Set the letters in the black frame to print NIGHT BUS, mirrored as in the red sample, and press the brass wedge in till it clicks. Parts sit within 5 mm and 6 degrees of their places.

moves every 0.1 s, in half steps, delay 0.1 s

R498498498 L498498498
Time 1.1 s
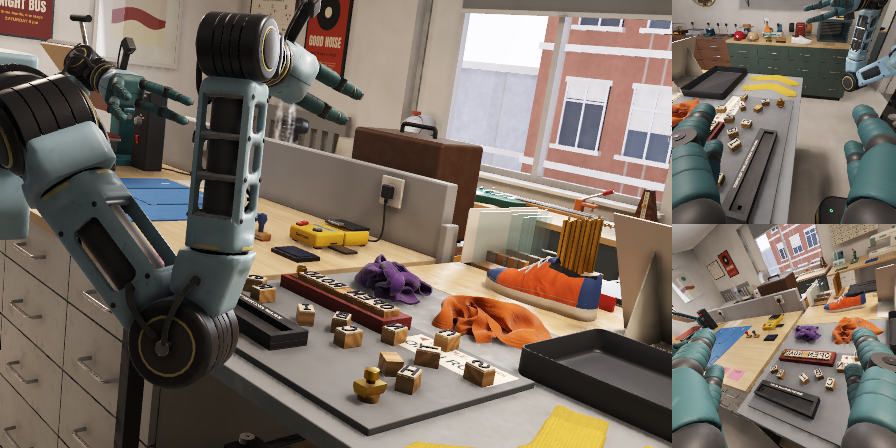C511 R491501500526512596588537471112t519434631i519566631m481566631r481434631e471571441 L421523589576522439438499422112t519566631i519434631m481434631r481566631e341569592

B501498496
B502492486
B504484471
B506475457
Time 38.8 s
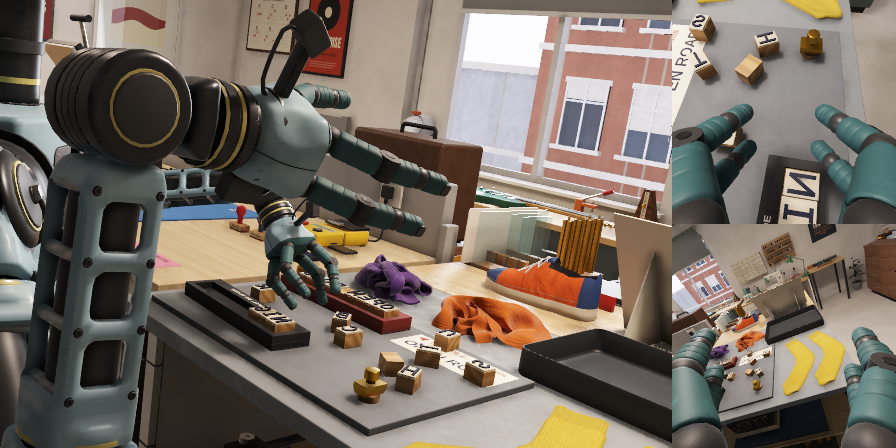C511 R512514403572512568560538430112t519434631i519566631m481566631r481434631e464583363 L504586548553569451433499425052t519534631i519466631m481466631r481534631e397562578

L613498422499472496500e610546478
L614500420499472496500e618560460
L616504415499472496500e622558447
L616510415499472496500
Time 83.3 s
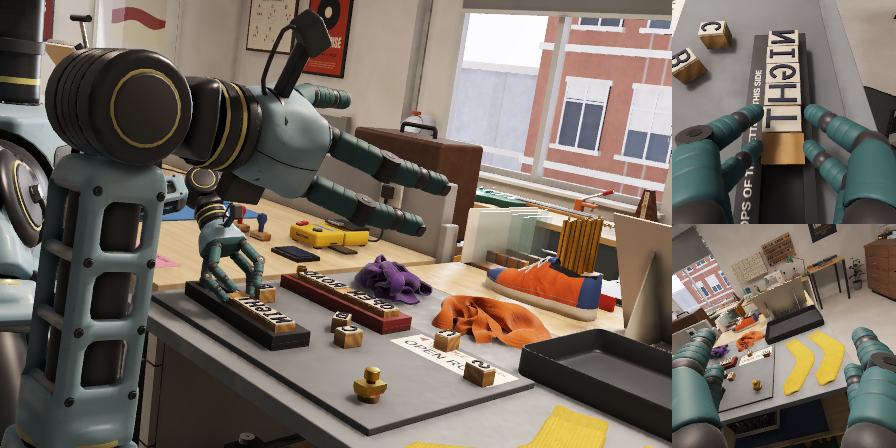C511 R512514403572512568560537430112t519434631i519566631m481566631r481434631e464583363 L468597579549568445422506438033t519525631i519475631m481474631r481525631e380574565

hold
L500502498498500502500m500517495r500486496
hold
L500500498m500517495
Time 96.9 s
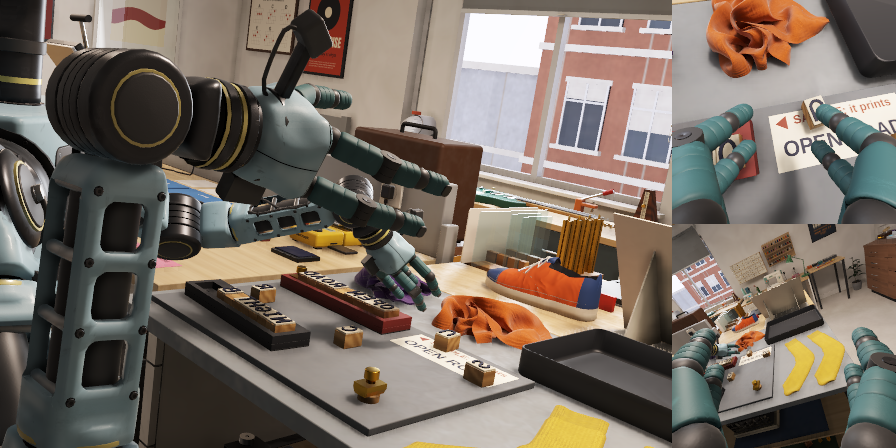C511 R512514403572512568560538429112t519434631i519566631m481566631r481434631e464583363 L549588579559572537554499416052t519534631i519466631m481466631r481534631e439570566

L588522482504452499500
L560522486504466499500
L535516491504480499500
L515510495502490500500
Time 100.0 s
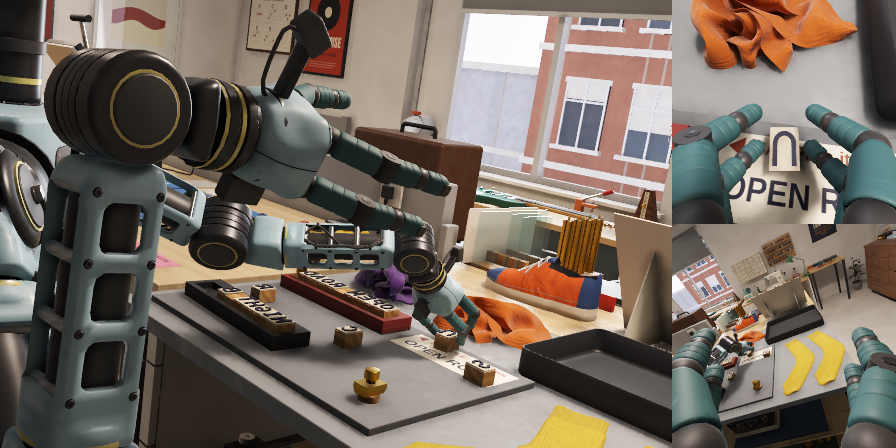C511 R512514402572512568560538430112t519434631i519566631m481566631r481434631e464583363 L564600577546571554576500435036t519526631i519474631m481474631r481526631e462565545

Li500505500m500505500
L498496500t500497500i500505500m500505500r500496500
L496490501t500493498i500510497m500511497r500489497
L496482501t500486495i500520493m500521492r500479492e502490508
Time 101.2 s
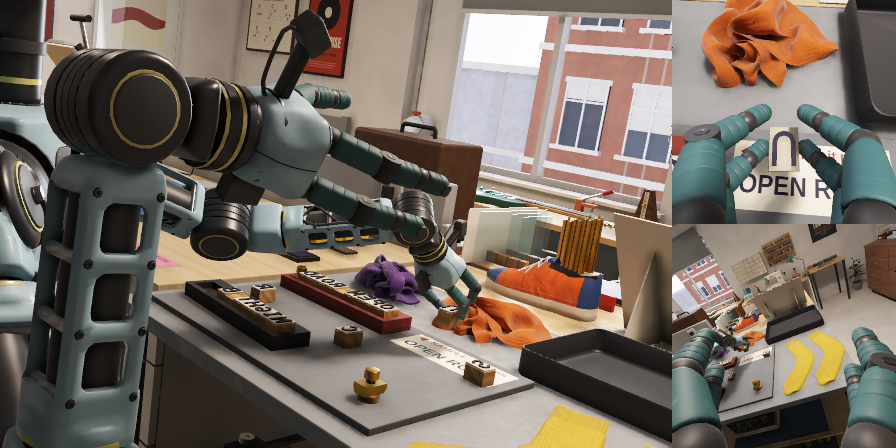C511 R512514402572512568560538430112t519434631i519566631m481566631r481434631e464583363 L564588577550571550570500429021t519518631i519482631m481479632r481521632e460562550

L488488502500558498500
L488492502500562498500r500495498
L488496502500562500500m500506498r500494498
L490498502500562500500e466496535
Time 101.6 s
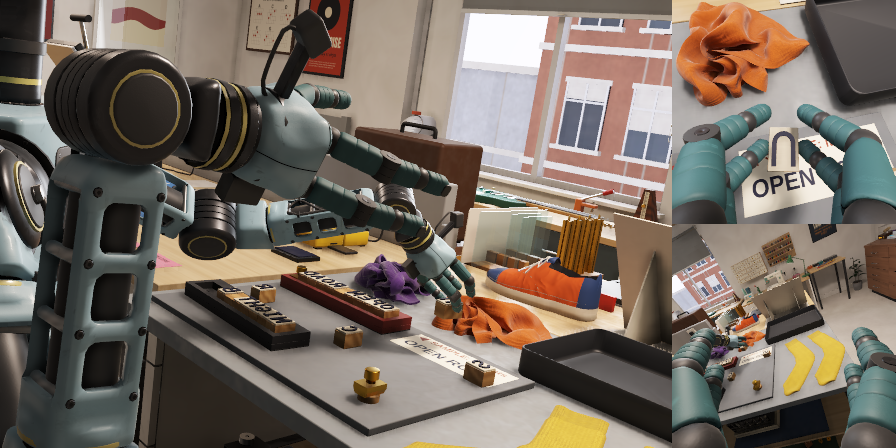C511 R512514403572512568560538430112t519434631i519566631m481566631r481434631e464583363 L563585577563571533546500411021t519519631i519482631m481479632r481520631e454565557

L490498502500562498500m500507498e474490532
L488498502500562498500
L488498502500562498500r500493498
L488498502500562498500m500507498
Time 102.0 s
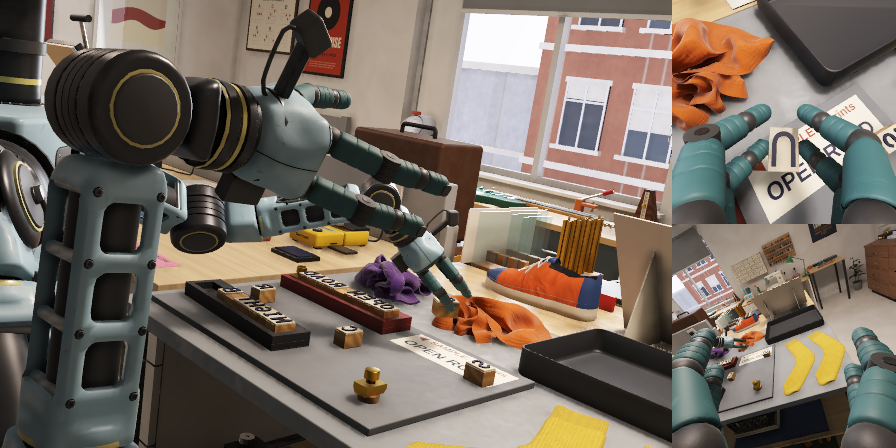C511 R512514403572512568560538430112t519434631i519566631m481566631r481434631e464583363 L562585576570571510513500401021t519519631i519482631m481480631r481520631e449564562

L488498502500562500500m500508498
L488500500500560500500
L490506500500554500500r500492498
L492520500500546498500m500508498
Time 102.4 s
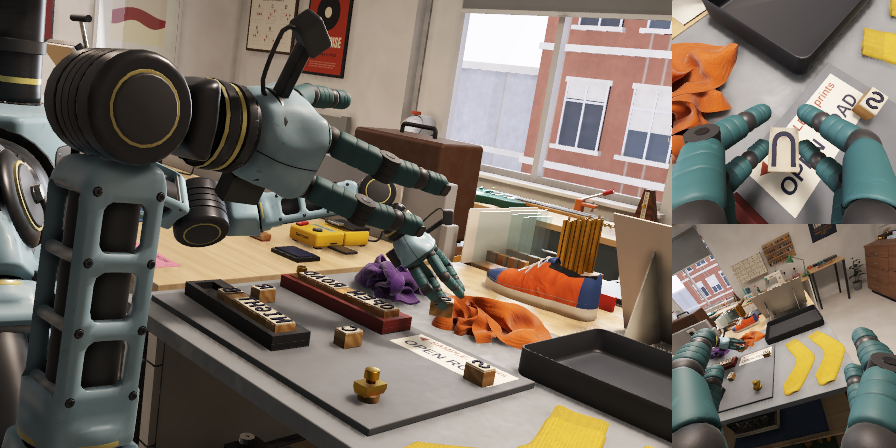C511 R512514403572512568560538430112t519434631i519566631m481566631r481434631e464583363 L560586576569571486480500402021t519519631i519482631m481480631r481520631e450561563

L494534499500534498500m500509498
L493546497500522500500r500491498
L496552499500512500500m500509497
L496552499m500509497
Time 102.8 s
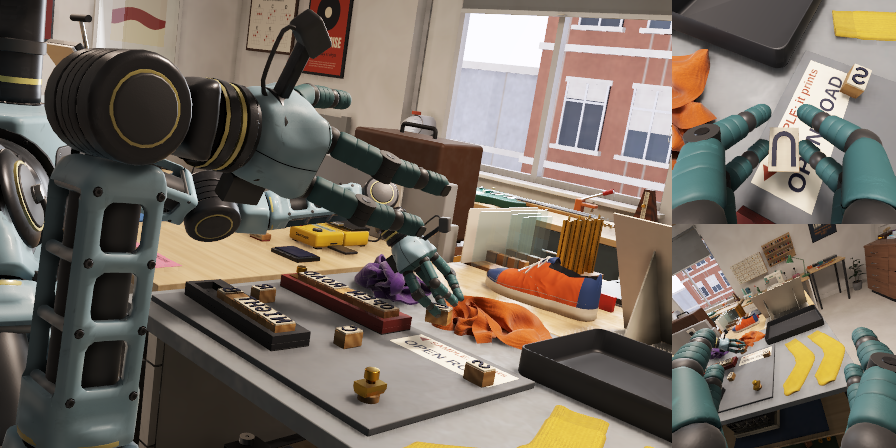C511 R512514403572512568560538430112t519434631i519566631m481566631r481434631e464583363 L559590576565570470459500409021t519519631i519482631m481480632r481520631e454558561

L496544499r500490498
L496534499m500509497
L496522499502500500500m500510497r500490497
L498514498r500489497
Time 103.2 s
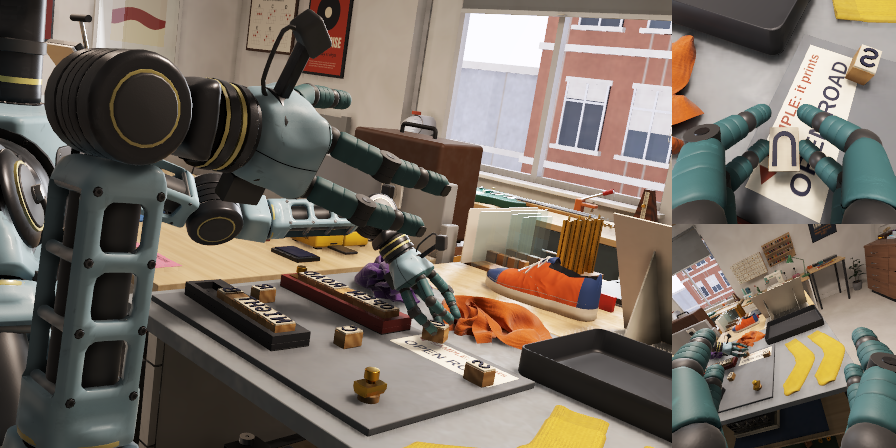C511 R512514403572512568560538430112t519434631i519566631m481566631r481434631e464583363 L559598576564570469457499410021t519519631i519482631m481480632r481520632e455559559

hold
Lr500489496
hold
L496500501m500511496
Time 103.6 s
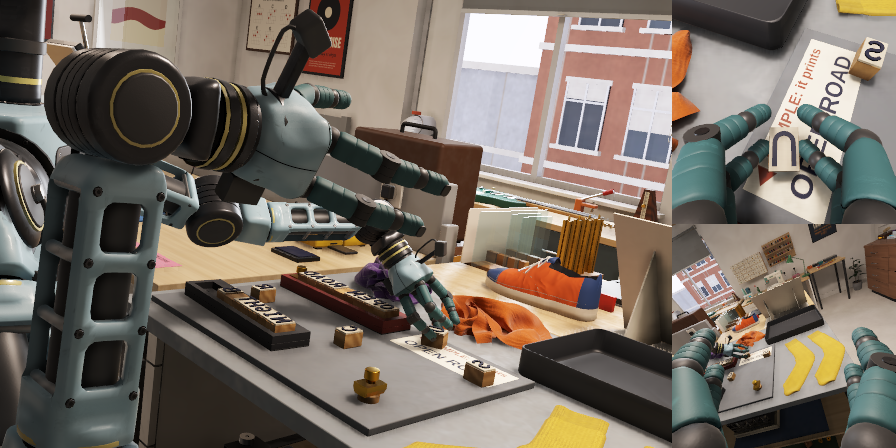C511 R512514403572512568560538430112t519434631i519566631m481566631r481434631e464583363 L559600576564570469456500410021t519519631i519482631m481480632r481520632e455559559

Lr500489496
Lr500488496
hold
L498498498t500512500i500488500m500499497r500501497
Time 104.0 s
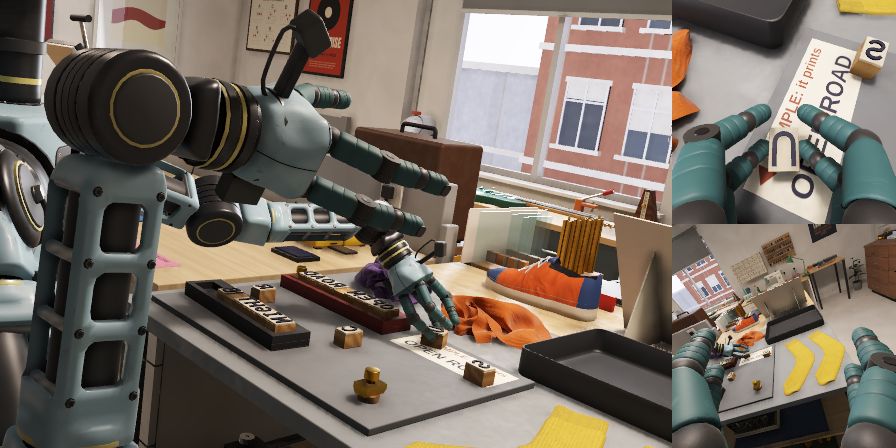C511 R512514403572512568560538430112t519434631i519566631m481566631r481434631e464583363 L559600576564570469457500410021t519519631i519482631m481480631r481520632e455559559

Lt500515500i500484500m500493498r500507498
Lt500514500i500486500m500490498r500509498
Lm500489500r500511499
Lm500491501r500509501
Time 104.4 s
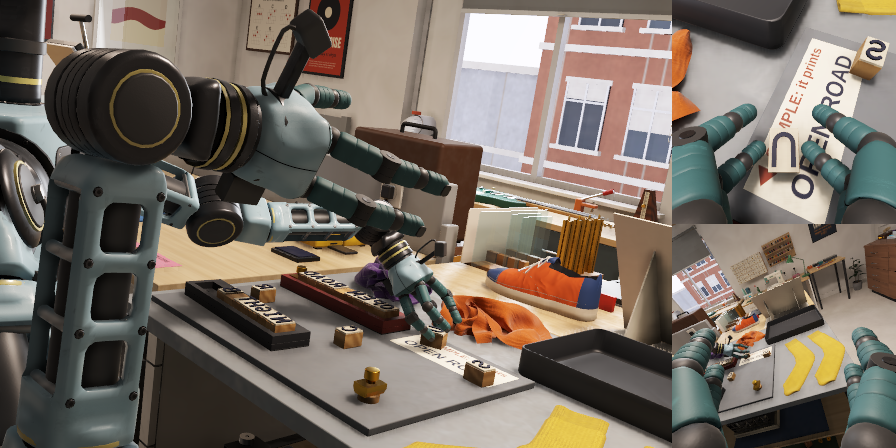C511 R512514403572512568560538430112t519434631i519566631m481566631r481434631e464583363 L559600576564571469457500410048t519533631i519468631m481474629r481526630e455559558

hold
L496494499r500504502
L496486499m500498501r500502501
L496474499
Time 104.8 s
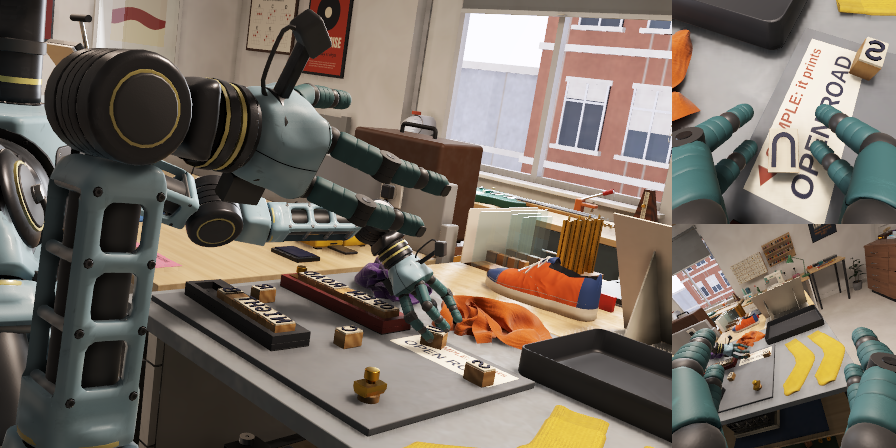C511 R512514403572512568560538430112t519434631i519566631m481566631r481434631e464583363 L559600576564571469456500410051t519534631i519466631m481467630r481533631e455559559

L498462498
L498452498500498500500
L498444498500494500500
L498444500500486500500
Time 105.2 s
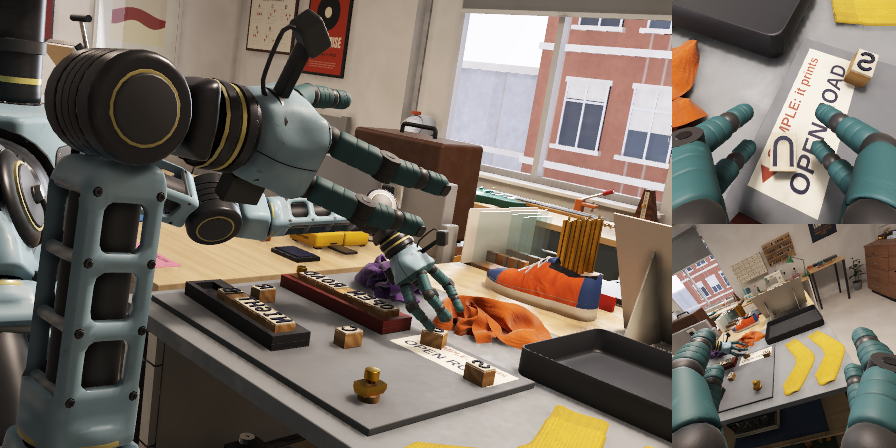C511 R512514403572512568560538430112t519434631i519566631m481566631r481434631e464583363 L559595576564571470457500410052t519534631i519466631m481466631r481534631e454559560

L496450501500476500500
L496462499498464500500
L496474499500452500500
L498484498500444498500e469522517
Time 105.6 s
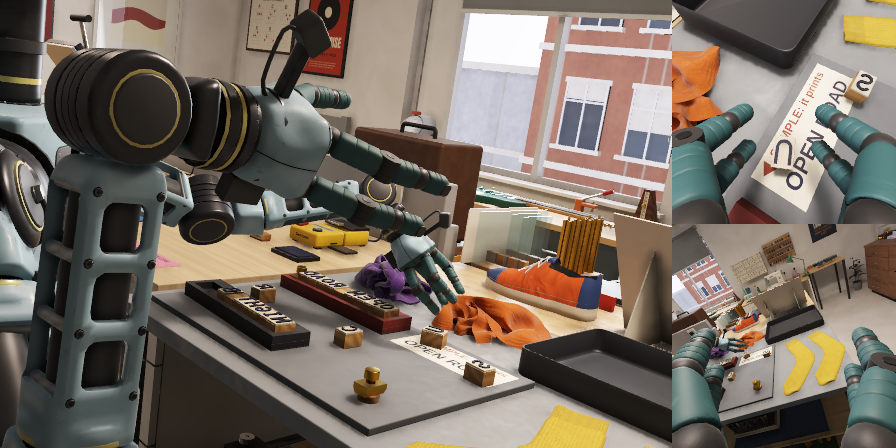C511 R512514403572512568560538430112t519434631i519566631m481566631r481434631e464583363 L559587576567571479471500404052t519534631i519466631m481466631r481534631e451560562

L498490498500438498500
L497494496498436498500
L497498496498436498500
L498498498500434498500
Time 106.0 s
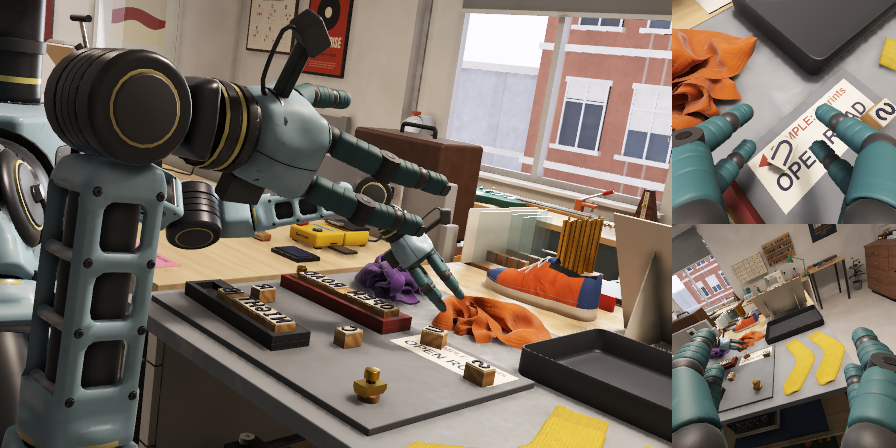C511 R512514403572512568560537430112t519434631i519566631m481566631r481434631e464583363 L559585577570571503504500400052t519534631i519466631m481466631r481534631e446563564

L498498498500434498500
L498498500500434500500
L498498500500434500500
L498498500500434500500
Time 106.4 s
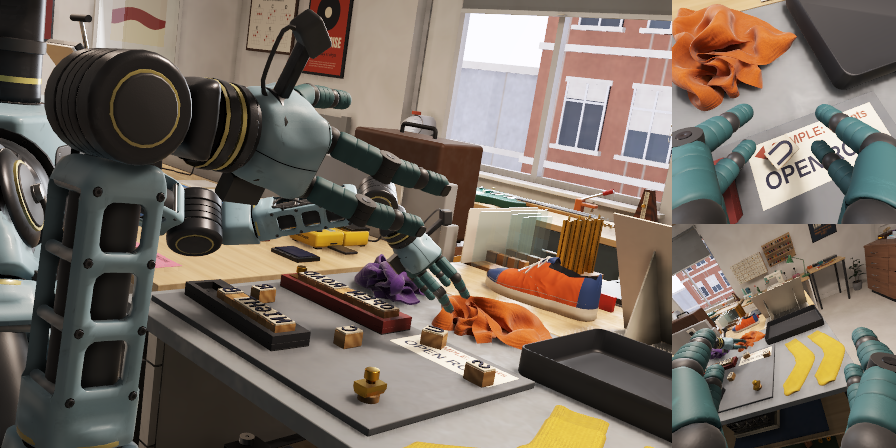C511 R512514403572512568560538430112t519434631i519566631m481566631r481434631e464583363 L559586577566571525535500406052t519534631i519466631m481466631r481534631e448565562

L498502498500434500500
L496506499500434500500
L496512499500434500500
L496518499502438500500
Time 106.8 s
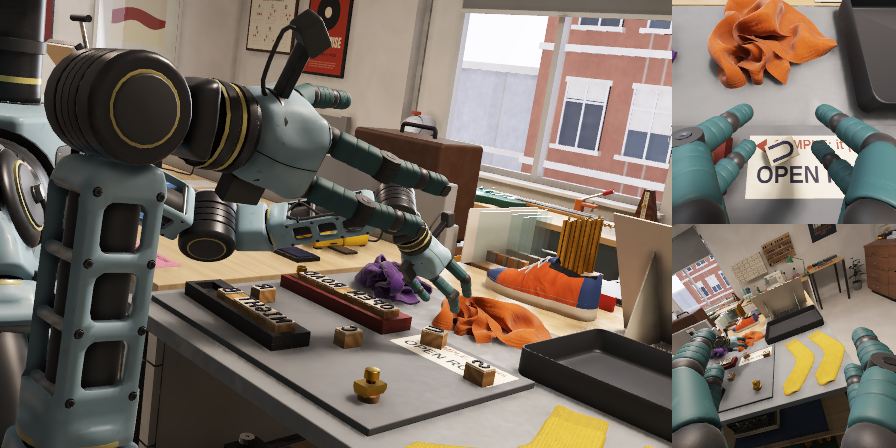C511 R512514403572512568560538430112t519434631i519566631m481566631r481434631e464583363 L559586578551571549570500428052t519534631i519466631m481466631r481534631e455565555

L496524499502446500500
L496528499500458500500
L496526499500470500500
L496520499500482500500
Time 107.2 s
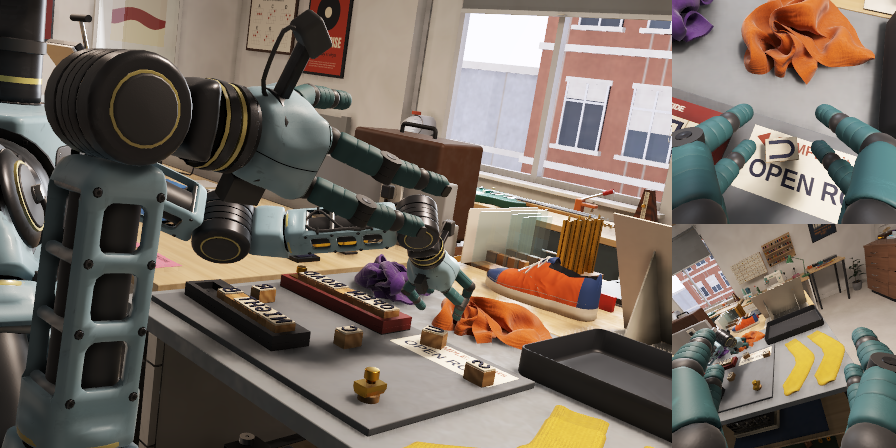C511 R512514402572512568560538430112t519434631i519566631m481566631r481434631e464583363 L558590578535571561587500451052t519534631i519466631m481466631r481534631e462562546

L496510501500490500500
hold
hold
L496500501
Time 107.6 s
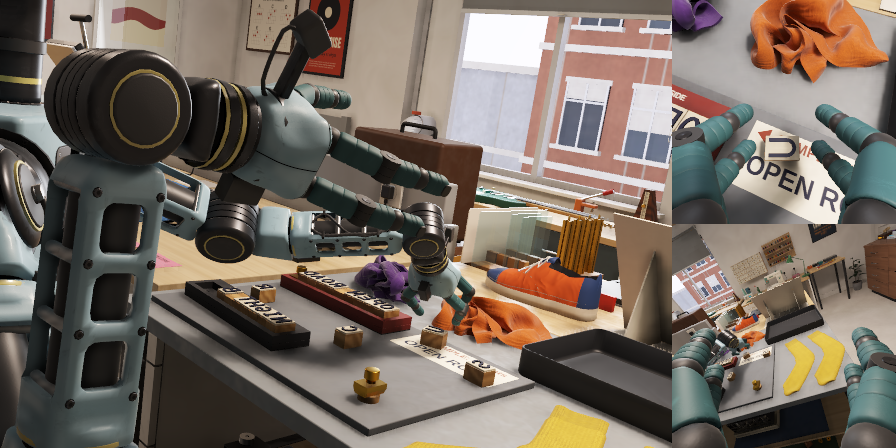C511 R512514402572512568560538430112t519434631i519566631m481566631r481434631e464583363 L558592578531571564590500457052t519534631i519466631m481466631r481534631e464561543

hold
Lt500499500i500501500m500501500r500499500
L496508503t500494499i500509499m500509499r500491499
L499516504t500499500i500501500m500501500r500499500
L499532504t500492498i500511498m500511498r500489498
L499542504t500501500i500497500m500498500r500502500
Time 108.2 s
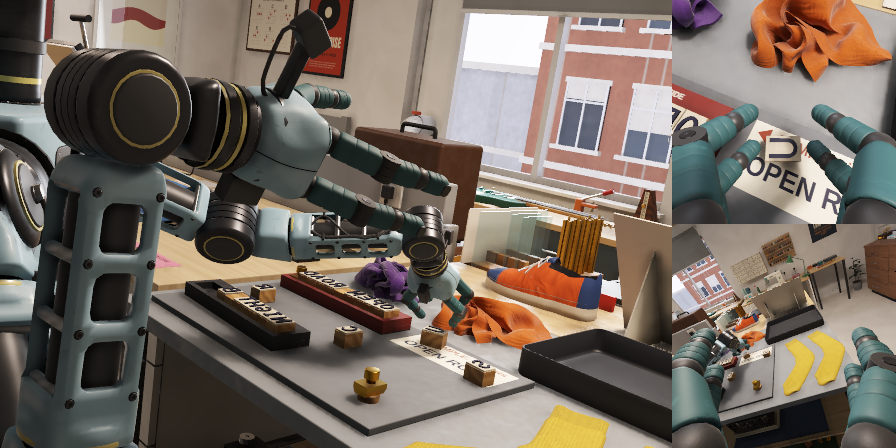C511 R512514402572512568560538430112t519434631i519566631m481566631r481434631e464583363 L558594579531571564590500457045t519531631i519470631m481470631r481530631e464561543

L496538503
L496526503m500495501r500505501
hold
hold
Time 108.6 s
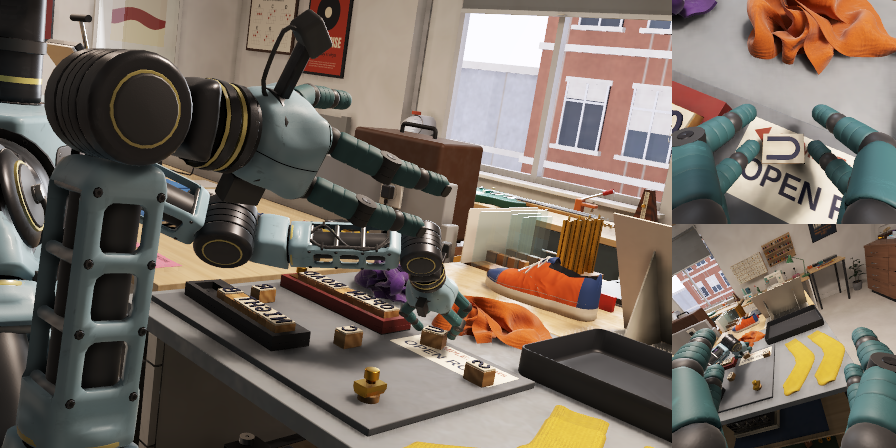C511 R512514402572512568560538430112t519434631i519566631m481566631r481434631e464583363 L558599579531571564590500457046t519531631i519469631m481469631r481530631e464563542

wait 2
L498500500t500495500i500505500m500505500r500495500
L498502500
L498500500m500505500r500495500
L496496501t500496500i500504500m500505500r500496500
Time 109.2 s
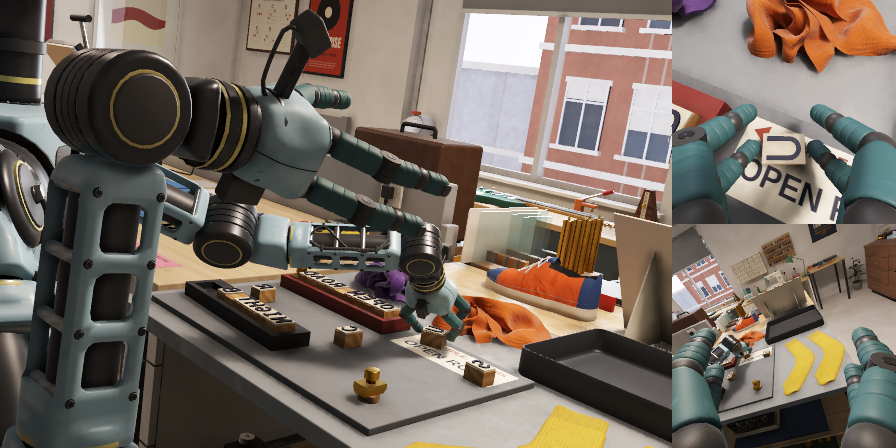C511 R512514402572512568560538430112t519434631i519566631m481566631r481434631e464583363 L558600579531571564590500457042t519528631i519471631m481471631r481529631e464563542

L496490501t500496500i500505500m500506499r500494499e501492506
L496484501t500488497i500519495m500520494r500480494
L496470501t500480492i500531487m500533486r500467486
L496458501500502500500t500502501i500498501m500502500r500499500
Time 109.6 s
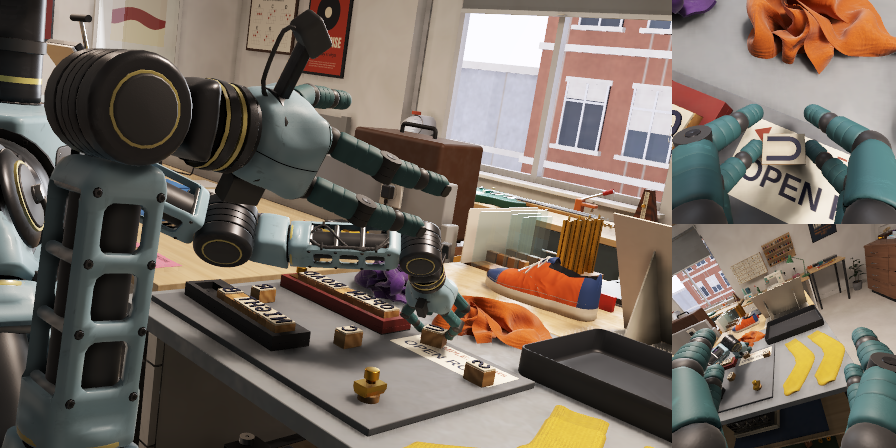C511 R512514402572512568560538430112t519434631i519566631m481566631r481434631e464583363 L558599579531571564590500457029t519523630i519477630m481474631r481526631e464562543

L488448500500506502500r500499500
L478444502500512502500
L455448507500524502500
L433456512502538502500r500497500
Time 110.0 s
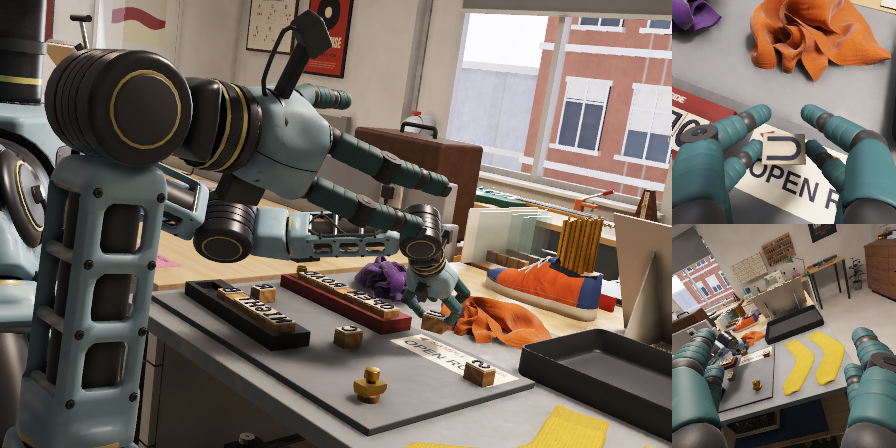C511 R512514402572512568560538430112t519434631i519566631m481566631r481434631e464583363 L557592579532571563589500454028t519523631i519479630m481473631r481527631e463562546

L402470518502554502500m500504499r500496500e375546609
L378480521503568504500e339534622
L361488520505578503500r500495499e311508624
L357492519505584503500m500505499
